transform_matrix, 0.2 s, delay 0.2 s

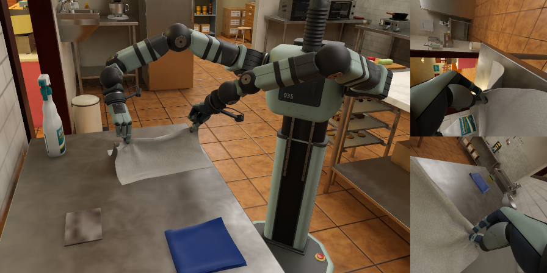R 536 -433 995, 4 5 -100, 62 78 6, 0, tips 12 34 103, 15 45 104, 6 38 53, -9 36 47. L 365 -292 999, 37 -38 -85, 70 71 -1, 0, tips 11 -37 105, 13 -48 107, 5 -38 52, -8 -36 47. Camera 1257 193 1475, -80 -39 -44, -45 89 3
right matrix: -0.780 0.624 0.045 0.536 0.626 0.779 0.045 -0.433 -0.007 0.063 -0.998 0.995; gripper: 0.000; thumb: 0.012 0.034 0.103; index: 0.015 0.045 0.104; middle: 0.006 0.038 0.053; ring: -0.009 0.036 0.047
left matrix: -0.610 0.701 0.371 0.365 0.589 0.713 -0.380 -0.292 -0.531 -0.013 -0.847 0.999; gripper: 0.000; thumb: 0.011 -0.037 0.105; index: 0.013 -0.048 0.107; middle: 0.005 -0.038 0.052; ring: -0.008 -0.036 0.047

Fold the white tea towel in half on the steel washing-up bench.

right matrix: -0.809 0.583 0.068 0.569 0.587 0.807 0.064 -0.388 -0.018 0.092 -0.996 1.049; thumb: 0.015 0.046 0.098; index: 0.017 0.032 0.098; ring: -0.009 0.035 0.047
left matrix: -0.693 0.586 0.419 0.389 0.482 0.809 -0.335 -0.257 -0.536 -0.030 -0.844 1.049; thumb: 0.014 -0.052 0.100; index: 0.016 -0.031 0.101
